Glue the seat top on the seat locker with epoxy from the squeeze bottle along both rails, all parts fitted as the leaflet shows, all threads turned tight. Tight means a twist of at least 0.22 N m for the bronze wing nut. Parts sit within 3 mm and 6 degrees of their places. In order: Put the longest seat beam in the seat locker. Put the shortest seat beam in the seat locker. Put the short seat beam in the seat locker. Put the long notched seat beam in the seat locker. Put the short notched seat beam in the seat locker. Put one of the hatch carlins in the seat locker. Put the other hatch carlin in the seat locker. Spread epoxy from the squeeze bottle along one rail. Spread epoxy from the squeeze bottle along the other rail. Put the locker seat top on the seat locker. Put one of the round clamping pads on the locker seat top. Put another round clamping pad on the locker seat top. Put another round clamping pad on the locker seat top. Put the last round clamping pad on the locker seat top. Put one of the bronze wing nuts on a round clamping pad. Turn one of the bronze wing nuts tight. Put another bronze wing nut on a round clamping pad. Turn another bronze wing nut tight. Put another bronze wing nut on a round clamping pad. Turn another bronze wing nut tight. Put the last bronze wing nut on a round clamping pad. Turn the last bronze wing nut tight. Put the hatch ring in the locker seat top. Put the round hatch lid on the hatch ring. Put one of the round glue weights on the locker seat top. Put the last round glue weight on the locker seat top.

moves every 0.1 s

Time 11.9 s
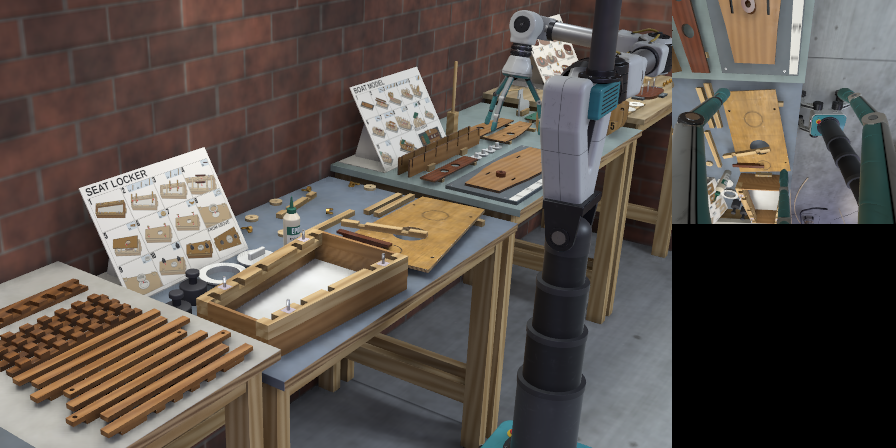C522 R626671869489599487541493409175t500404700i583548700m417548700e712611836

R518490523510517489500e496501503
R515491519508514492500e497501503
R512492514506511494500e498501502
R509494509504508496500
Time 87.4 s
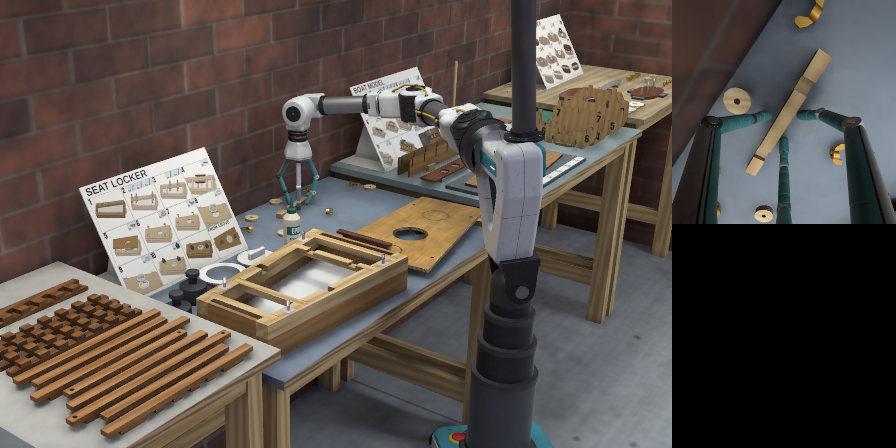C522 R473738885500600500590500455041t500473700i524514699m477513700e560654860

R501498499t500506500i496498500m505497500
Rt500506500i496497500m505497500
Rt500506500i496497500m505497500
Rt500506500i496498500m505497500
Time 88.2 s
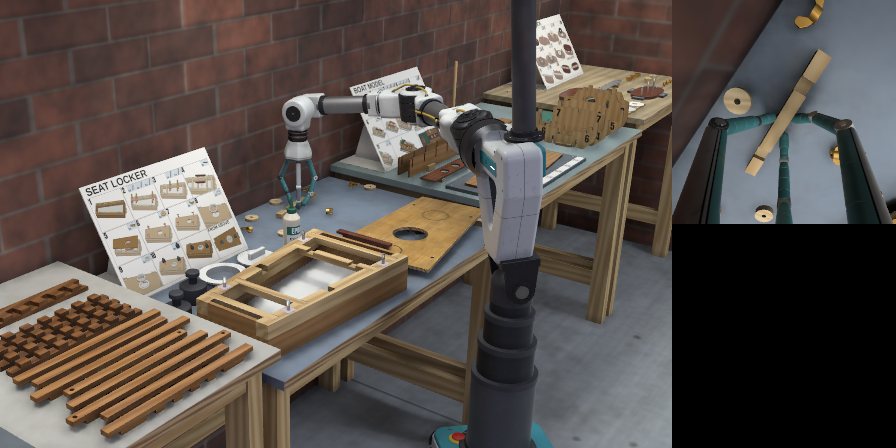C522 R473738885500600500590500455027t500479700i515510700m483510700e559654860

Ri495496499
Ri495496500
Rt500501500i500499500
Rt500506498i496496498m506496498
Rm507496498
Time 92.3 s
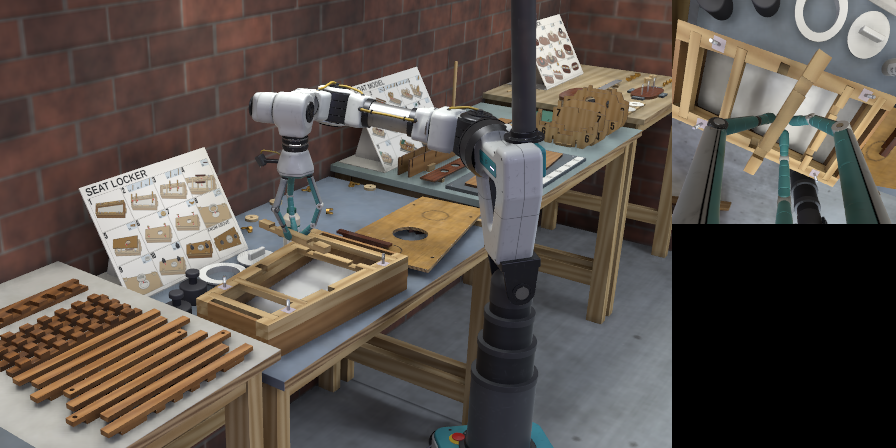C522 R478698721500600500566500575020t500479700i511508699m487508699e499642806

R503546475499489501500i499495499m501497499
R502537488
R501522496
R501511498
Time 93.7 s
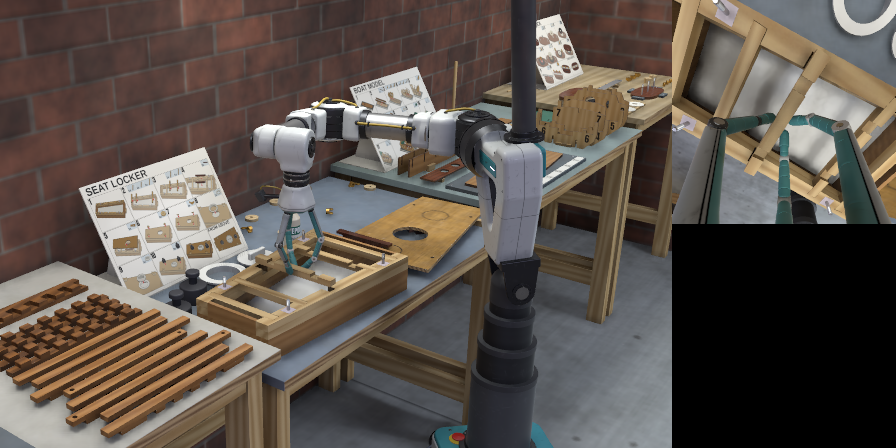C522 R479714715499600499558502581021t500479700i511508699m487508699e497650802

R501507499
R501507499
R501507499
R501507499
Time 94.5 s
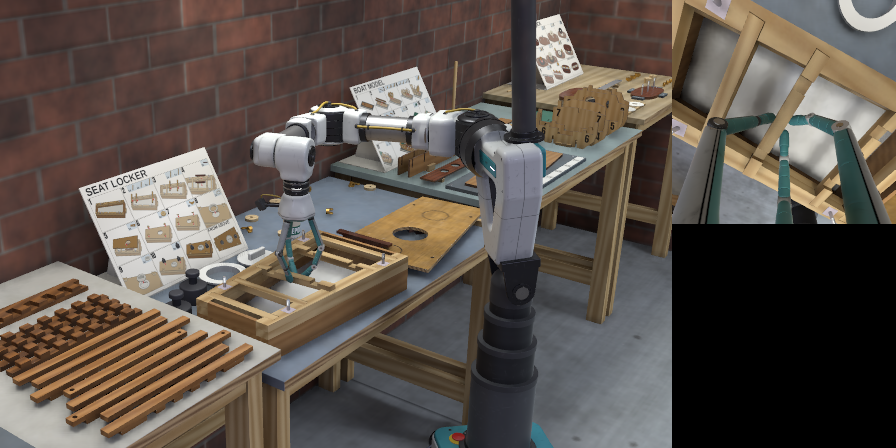C522 R479719715499600499558502581020t500479700i511508699m487508699e497652802

R502506500
hold
hold
hold
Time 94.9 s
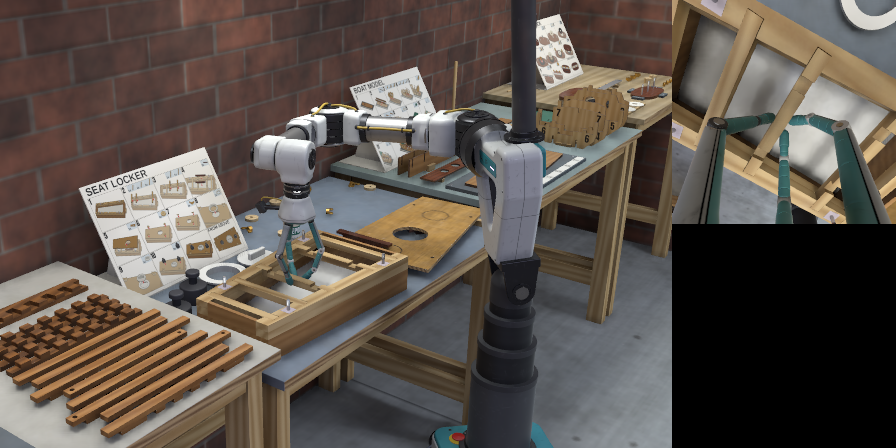C522 R479720715499600498558502581021t500478700i511508699m487508698e498653802

R501500499t500503499i499497499m500498499
Rt500501500i499500500m500500501
Rt500499500i501501500m499501500
Rt500499500i502501500m498501500
Rt500498500i503501500
Rt500497500i503501500m497501500
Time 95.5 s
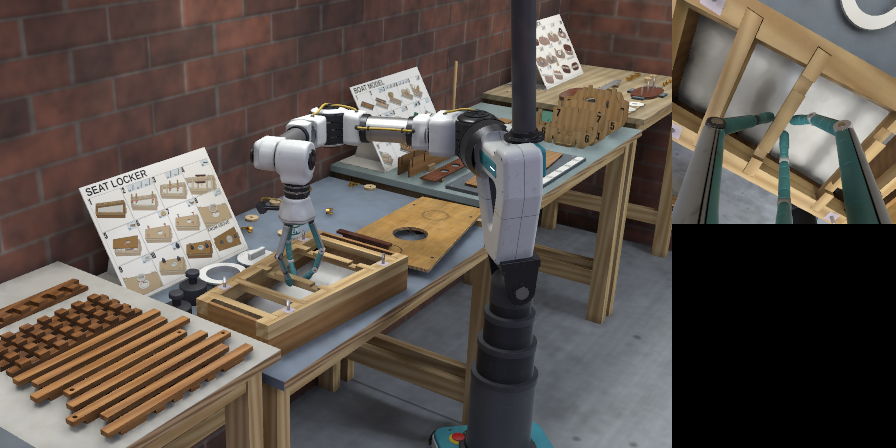C522 R479721715499600499558502581026t500476700i513509699m485509699e498653802

Rt500495500i509504501m493504501
Rt500498500
hold
Rt500502500i503501500m498501500
hold
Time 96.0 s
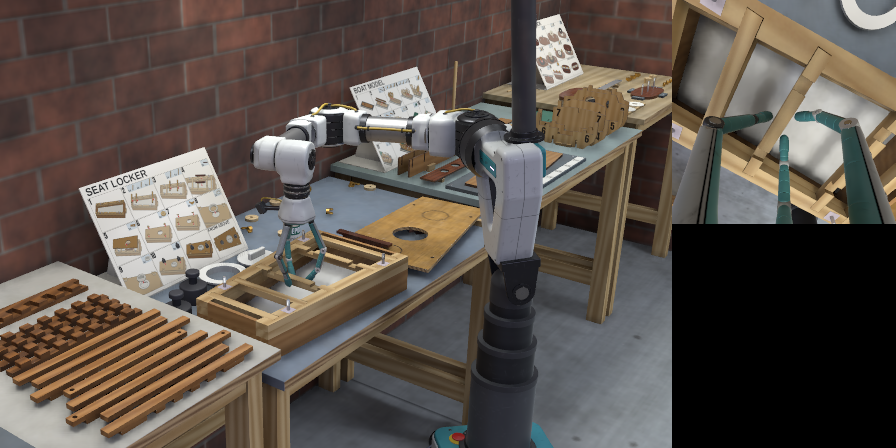C522 R479721715499600499558502581039t500474700i522513700m478513699e498653802

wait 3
R501495499
R501489499
R503479504t500499500m499500500
R508467513
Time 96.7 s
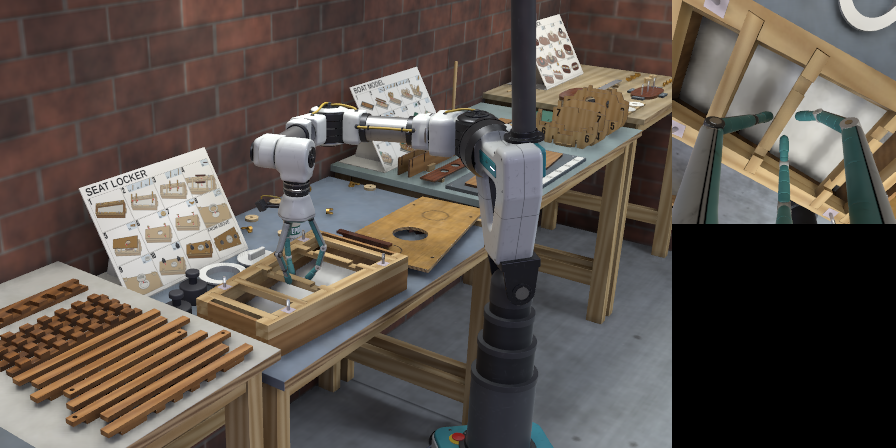C522 R479718715499600499558502581039t500474700i523513700m478513699e497652802

R516463530t500498500i501501500m498501500
R526470550
R534481568t500498500i502501500m498501500
R539490578e548497576
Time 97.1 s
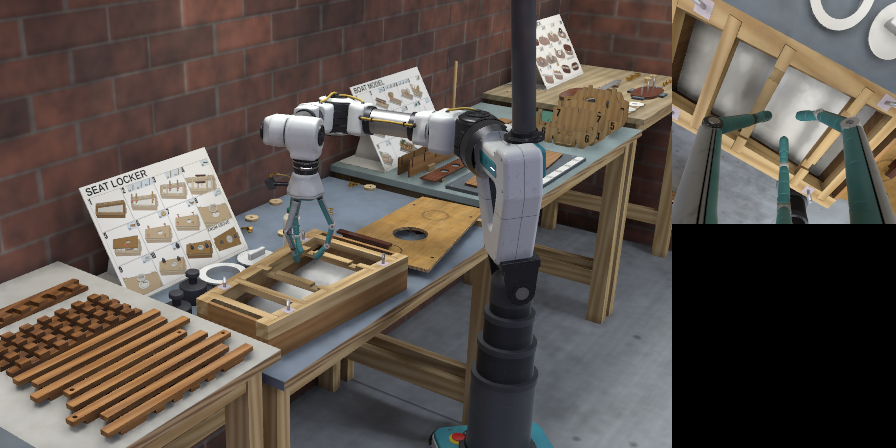C522 R485709727499600498558502581043t500472700i524514700m476514699e503649815

R541496583501500499500t500498500i503501500m498501500e557499577
R542498583e565500575
R540499584t500497500i502501500m498501500e574501572
R536499585m498501500e583500568
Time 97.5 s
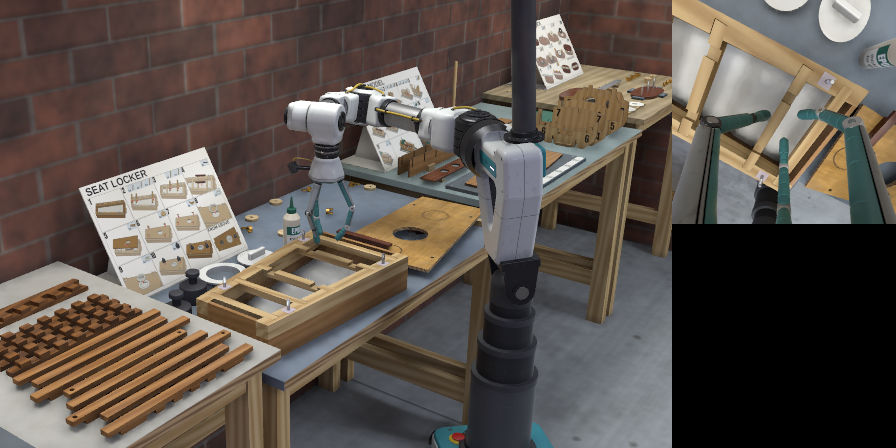C522 R497708753499600498558502581048t500469700i527515700m474515700e522648838

R533499586i501501500m498501500
R532499587
R533500586502499499500
R536503585
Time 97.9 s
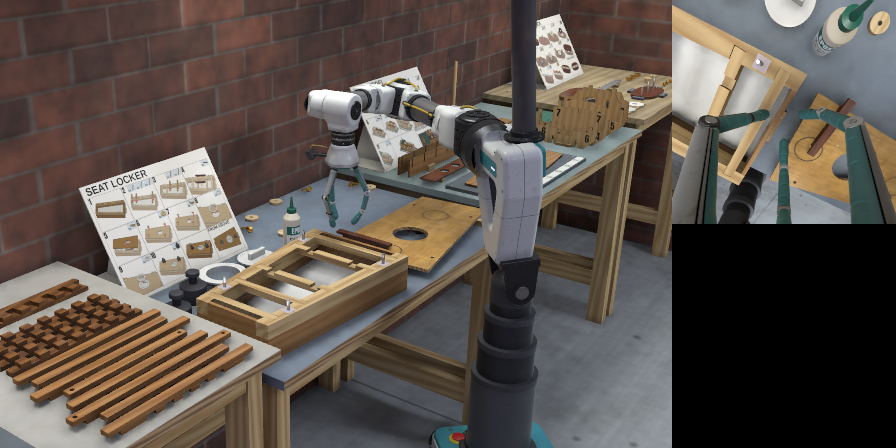C522 R506708780499600498558502581051t500468700i527516700m472516700e550648857

R540510576
R543522561
R540530542
R528532523
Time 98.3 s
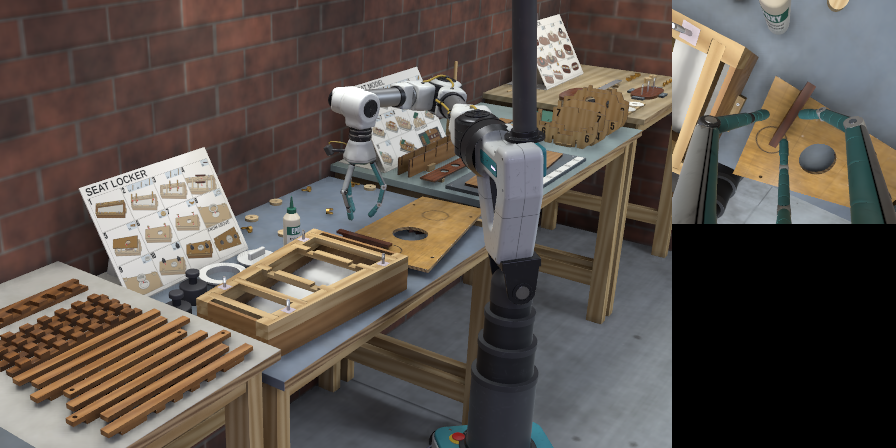C522 R518714801499600499558501582051t500468700i527516700m472516700e581648864

R515526510
hold
R502507500
hold
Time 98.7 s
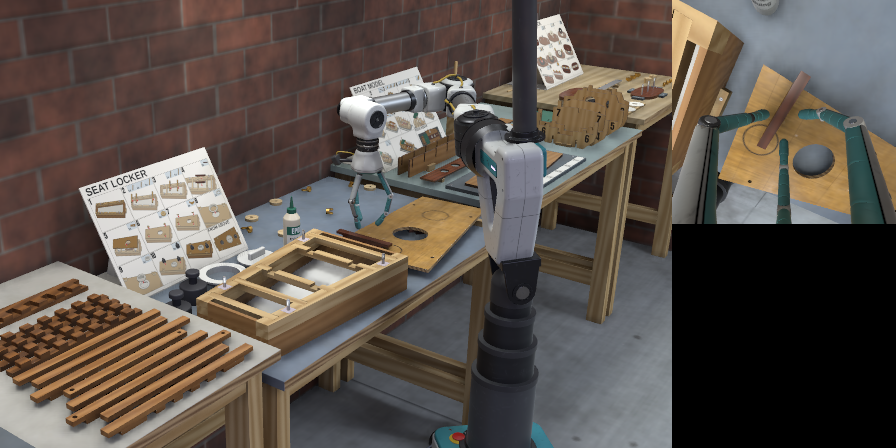C522 R522720804500600500558500582051t500468700i527516700m472516700e587647864

hold
hold
R501504499m501500500
R501509499500501500500t500501500i499499500
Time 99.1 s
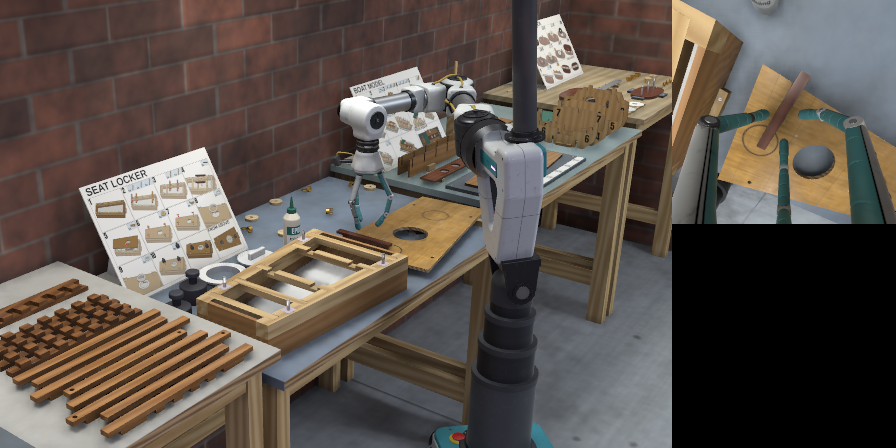C522 R522721804500600500558500582051t500468700i527516700m472516700e587647864

R501515498m501499500e500503499
R500520498e499504499
R500520498t500501500m501499500
R501519499
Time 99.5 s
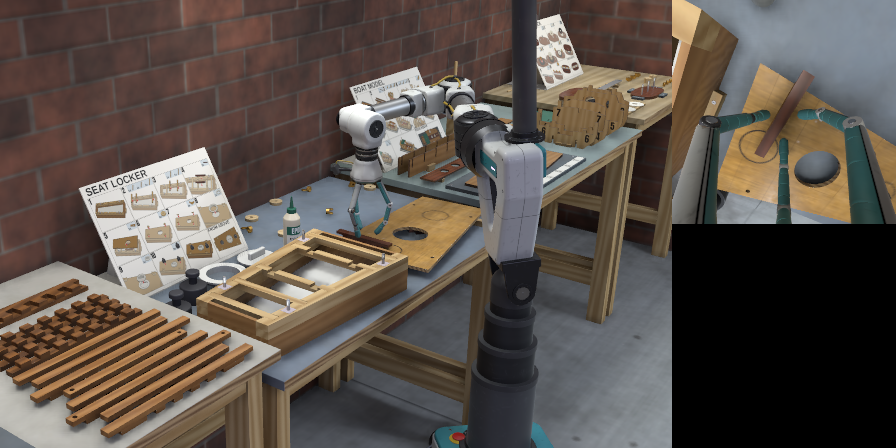C522 R521727804500600500558500581049t500469700i527515700m473515700e586648864

R501515499
R502512499
R501508499
hold
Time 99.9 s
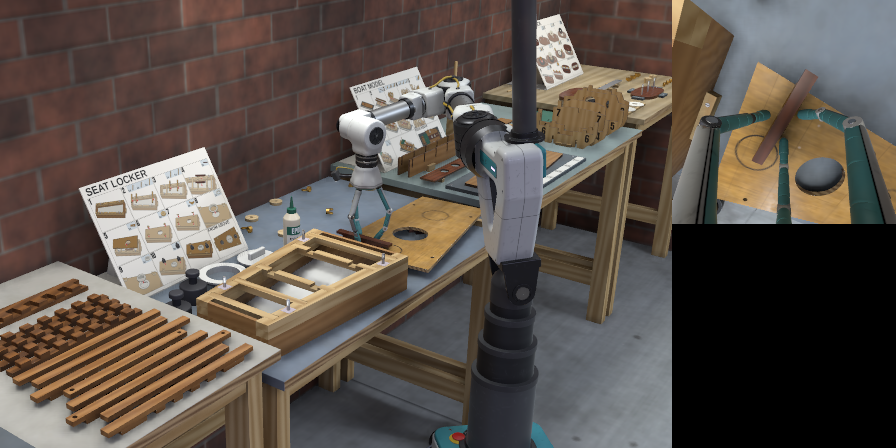C522 R522731804500600500558500581048t500469700i527515700m474515700e586648864

hold
hold
hold
Rt500506500i495497500m504498500
hold
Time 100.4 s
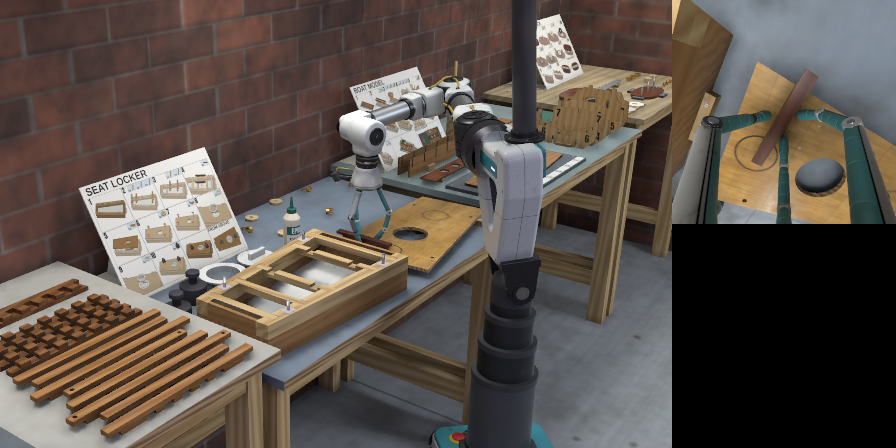C522 R522732804500600500558500581042t500473700i524514700m476514699e586648864

Rt500506500i495497500m504498500
Rt500506500i495497500m504498500
Rt500506500i495497500m504498500
Rt500506500i495497500m504498500
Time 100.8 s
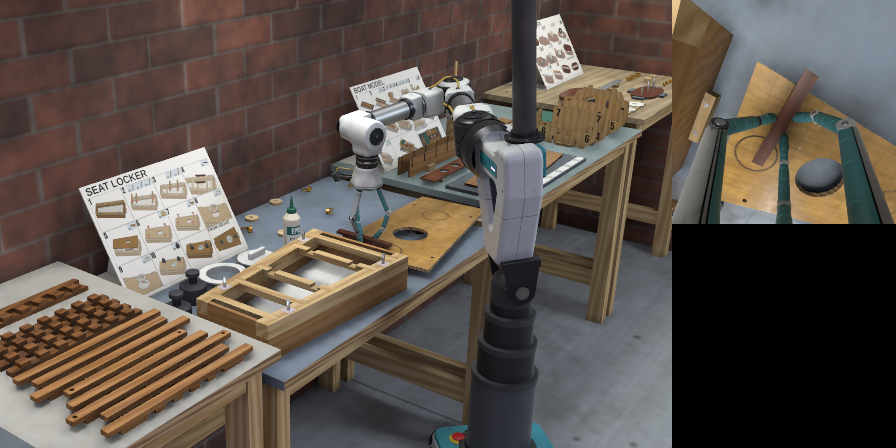C522 R522732804500600500558500581030t500480700i518511700m480512699e586648864

Rt500501500i495497500m504498500
Rt500501499i499499499m504497500
Rm504497500
Rm505497499
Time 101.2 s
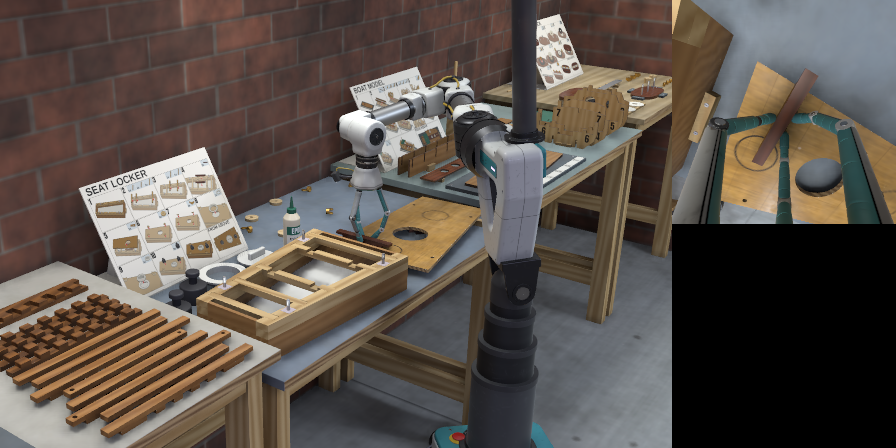C522 R522732804500600500558500581026t500480700i516510699m484510700e586648864

Rt500501500m505496500
hold
Rm504496500
Ri501500500m506495499
hold
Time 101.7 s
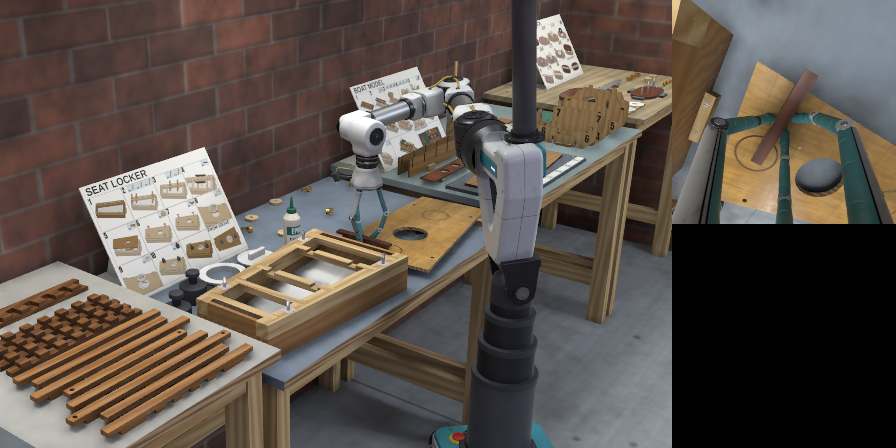C522 R522732804500600500558500581024t500479700i517510699m488508701e586648864

Rt500504499i499499500m503497499
Rt500507498i495497499m505495498
hold
Rm504494497
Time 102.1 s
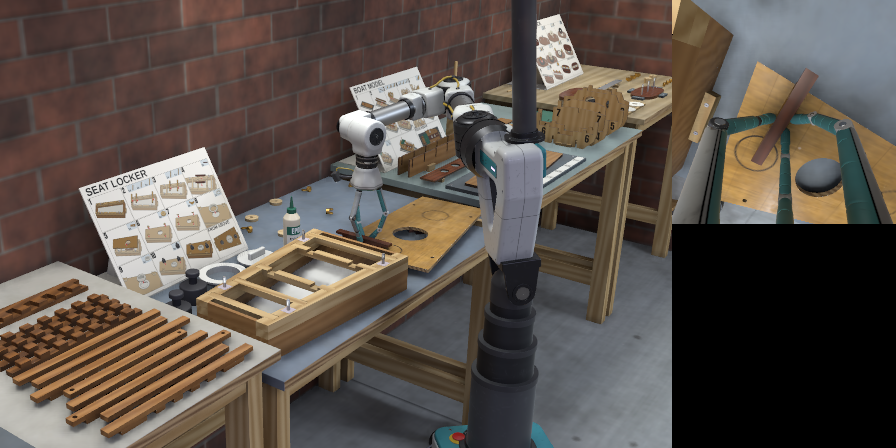C522 R522732804500600500558500581021t500479700i514509699m490508700e586648864

Rm505494497
hold
hold
R501489499
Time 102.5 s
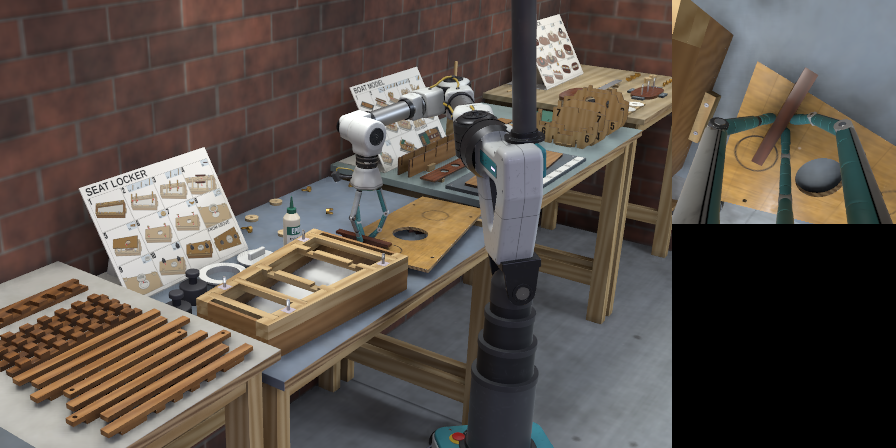C522 R522732804500600500558500581020t500479700i514509699m491508699e586648864

R499478498500499500500
R493461494500493500500
R485447488500484500500m503494498
R473437478500472500500
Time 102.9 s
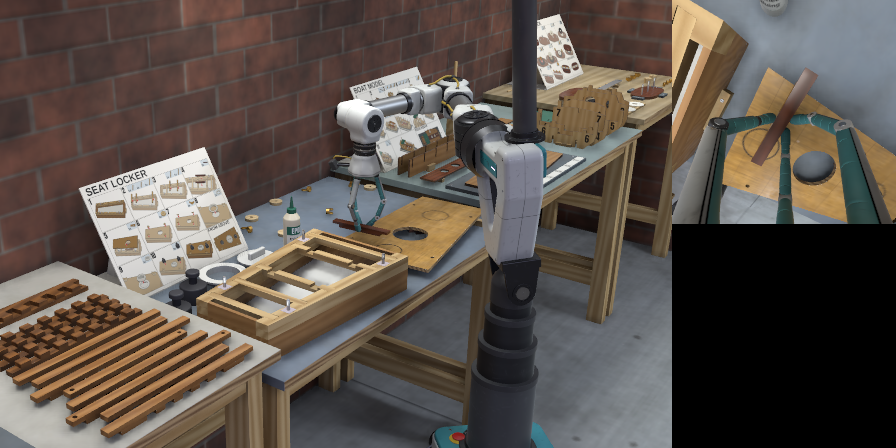C522 R519720802500600500551500586020t500479700i514509699m491508699e584648864

R464434466500462499500
R459445449500455500500
R458460433501451500500e401497475
R457477423501451500500
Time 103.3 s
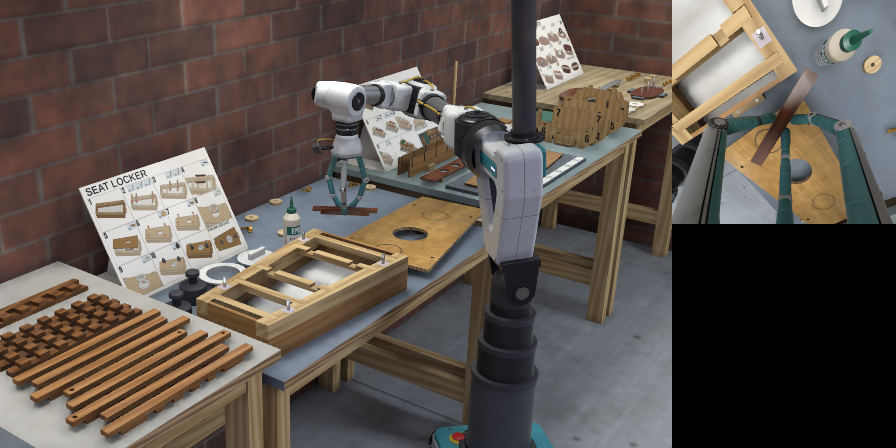C522 R507705787500600499507501600020t500479700i514509699m491508699e560649860

R455488418501451500500
R452494418500452500500
R449498418500453500500
R447499419499453501500
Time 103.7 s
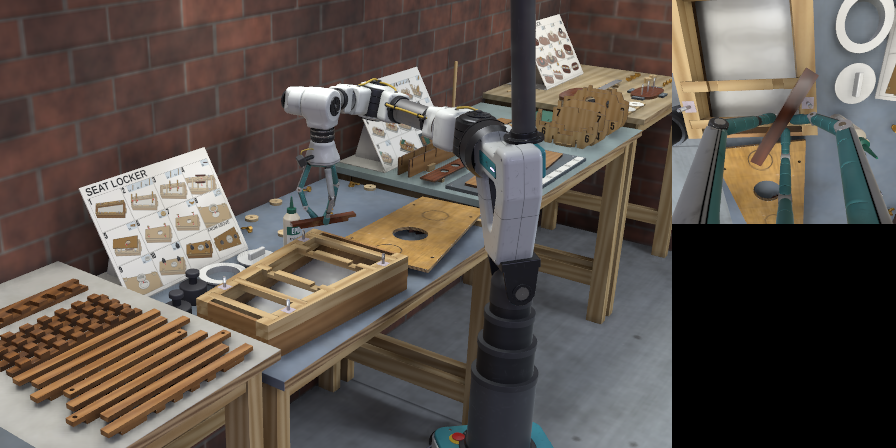C522 R491703763501600501457500590020t500479700i514509699m491508699e528647844

R447501422499454501500
R453509431499459501500
R462518444499467501500
R475524464499478501500
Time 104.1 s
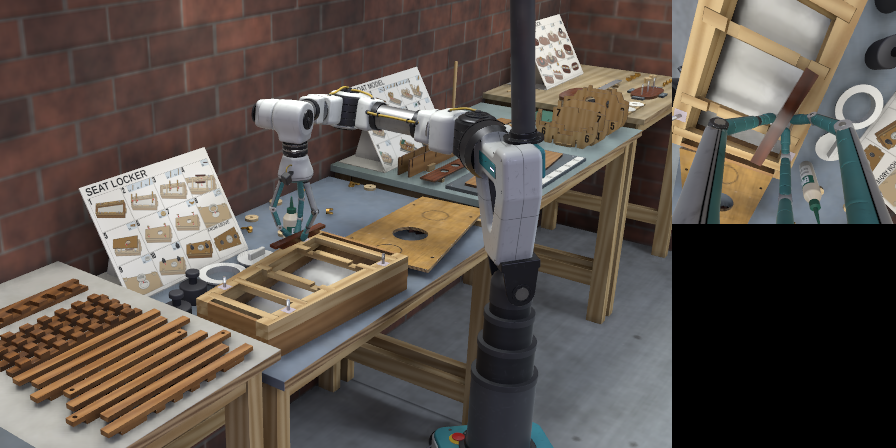C522 R477706742501600500424501565020t500479700i514509699m491508699e509648824

R488524481
R496517493
R500509497
hold
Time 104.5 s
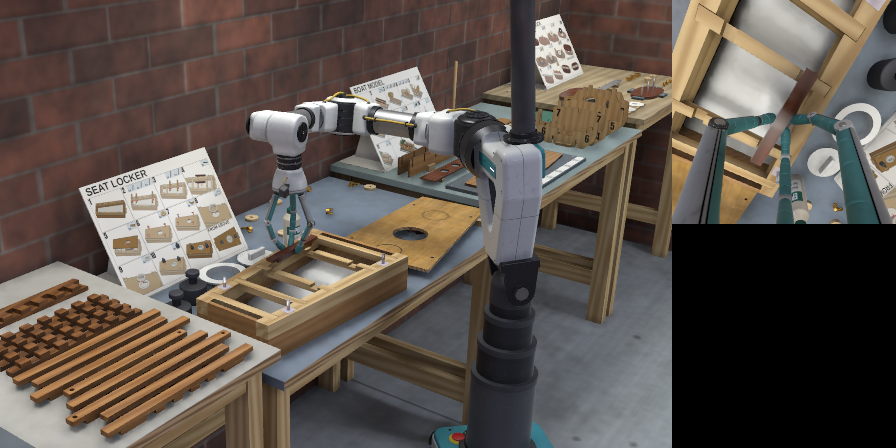C522 R475712739501600500419501559020t500479700i514509699m491508699e507651821

hold
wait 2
R501500500500500501500
R502502500499500501500
R502505501499499501500
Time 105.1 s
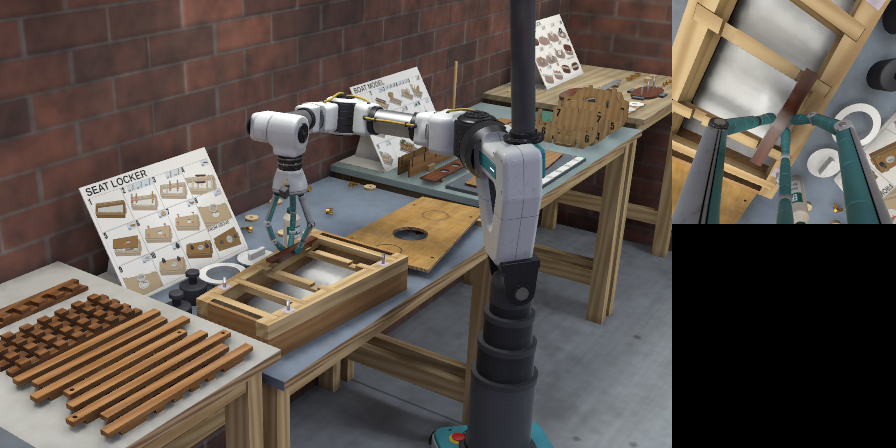C522 R474712739500600500420500559020t500479700i514509699m491508699e507651821

R503506501498499501500
R502507500
R502506500
R501506499
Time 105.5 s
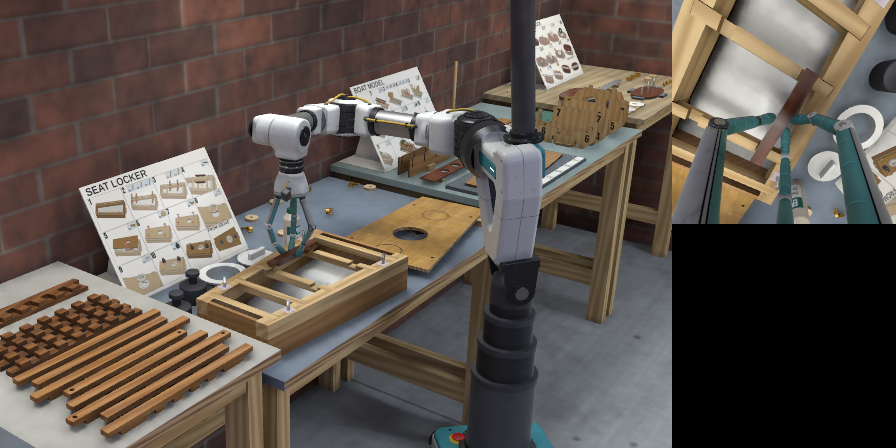C522 R475715739499600498419501559020t500479700i514509699m491508699e508652822

R501507499
R501507499
R501507499
R501507499
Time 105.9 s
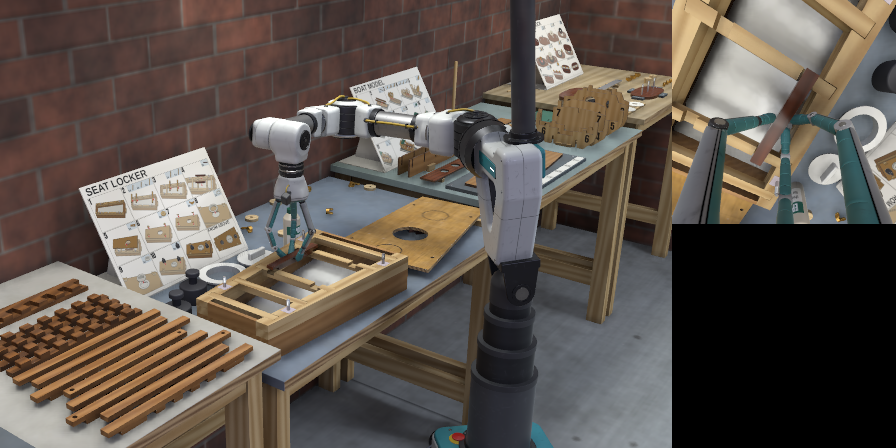C522 R475717739499600498419501559020t500479700i514509699m491508699e508654823

R501507499
R501507500
R502507500
R502506499
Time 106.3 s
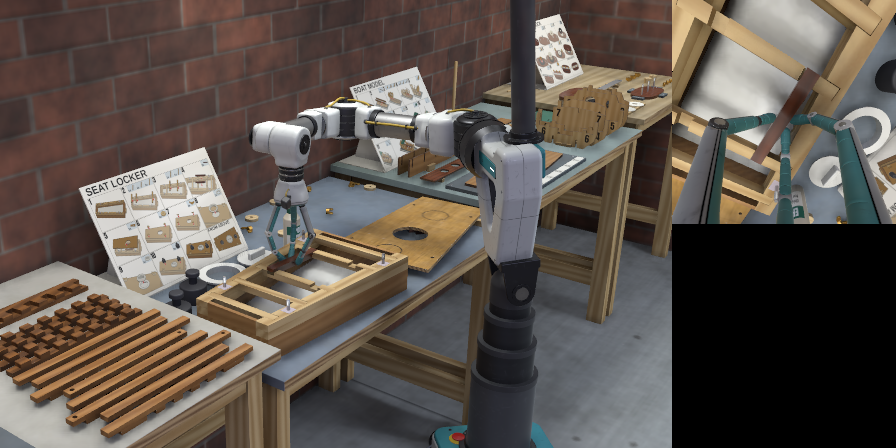C522 R475719739499600498419501559019t500479700i513509699m492508699e508655823

R502505499
R501498499i499497499m502495499
hold
hold
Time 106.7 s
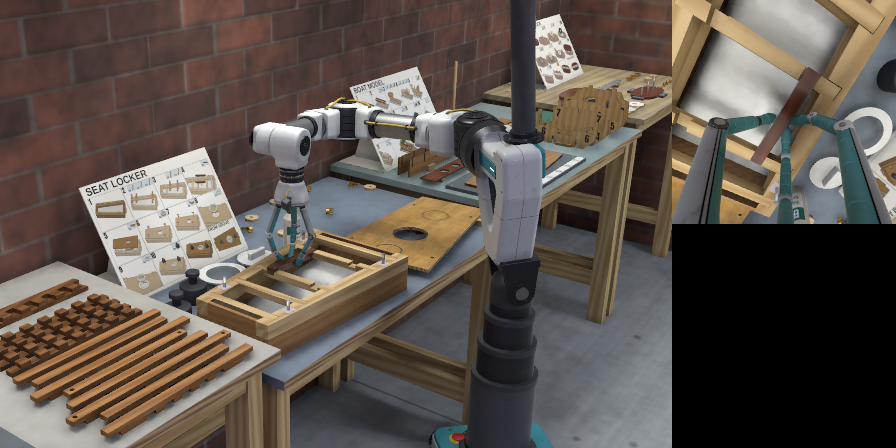C522 R475720739499600498419501559019t500480700i513509698m492508699e508655823

hold
hold
hold
Rt500504499i500497500m501496500
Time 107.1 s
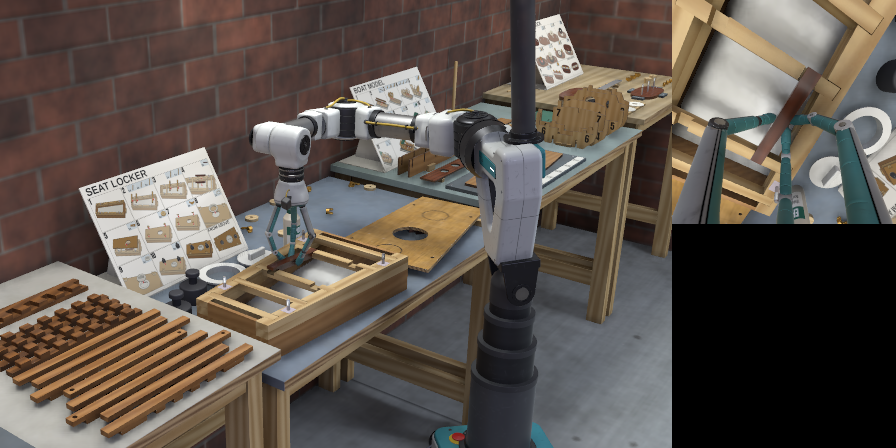C522 R475719739499600498419501559019t500480700i513509698m492508699e508655823

Rt500501500i500499500m500499500
Rt500499500i501500500m499500500
Rt500499500i501501500m498501500
Rt500498500i502501500m498501500
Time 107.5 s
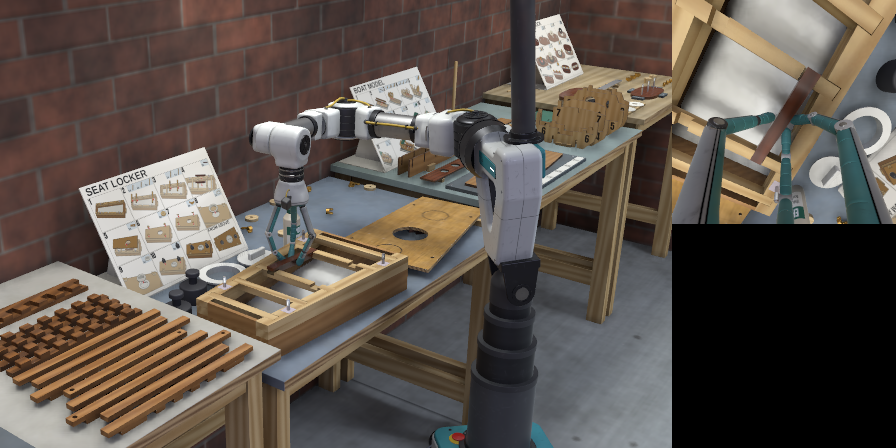C522 R475719739499600498419501559022t500477700i514510699m491509699e508655823

Rt500498500i503502500m497501500
Rt500495500i506503500m492503500
Rt500496499i506503500m489504500
Rt500499499m491503500
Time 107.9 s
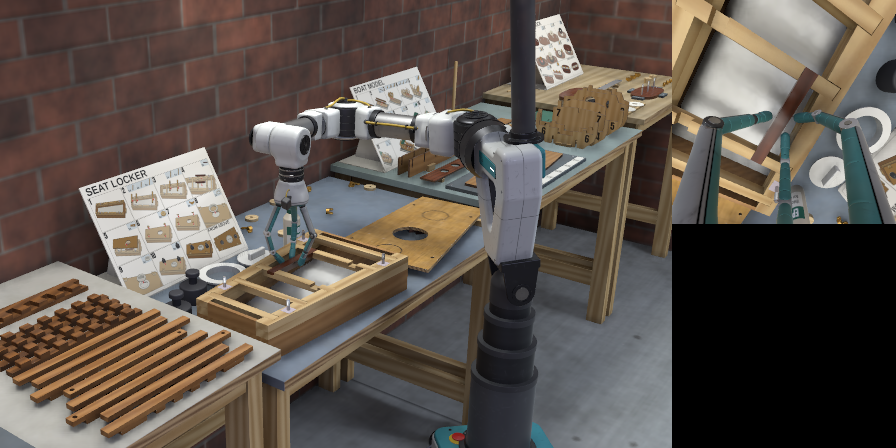C522 R475719739499600498419501559036t500473700i520513699m481513699e508655823

Ri503500501
Rt500501500m498500500
R501498499
Rm499500500
R501497499
R501497499
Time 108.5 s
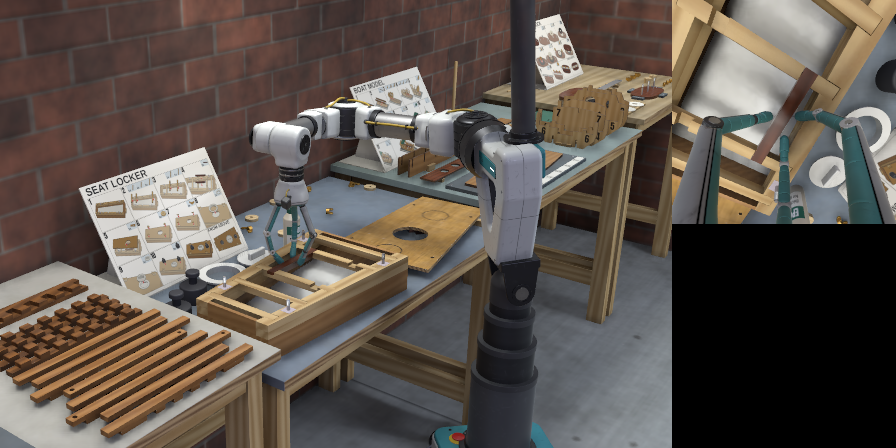C522 R475719739499600498419501559039t500474699i522513700m478513699e508655823

R501497499
hold
hold
R501496499
R501486499
